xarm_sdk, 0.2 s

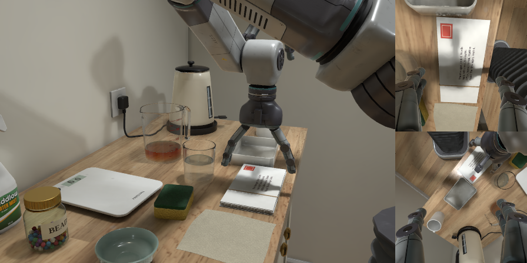R 556 108 291, 0 0 -100, 0 100 0, 126, tips 0 -75 146, 12 74 147, -12 74 147. L 420 212 67, -1 0 -100, -70 -71 0, 126, tips 0 75 145, 12 -74 147, -12 -74 147. Camera -216 663 381, 86 -41 -30, -42 -91 1
right.set_servo_cartesian([555.5, 108.2, 291.2, -179.9, -0.2, -179.9])
right.set_gripper_position(850)
right.move_thumb(0.0, -74.9, 145.6)
right.move_index(11.5, 73.6, 146.7)
right.move_middle(-11.5, 73.6, 146.7)
left.set_servo_cartesian([420.4, 211.6, 67.3, 179.9, 0.4, -44.8])
left.set_gripper_position(850)
left.move_thumb(0.0, 75.1, 145.4)
left.move_index(11.5, -74.1, 146.5)
left.move_middle(-11.5, -74.1, 146.5)

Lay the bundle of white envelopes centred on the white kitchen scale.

right.set_servo_cartesian([555.4, 107.6, 291.8, -180.0, -0.1, -180.0])
left.set_servo_cartesian([420.7, 210.7, 44.8, 180.1, 0.0, -44.9])
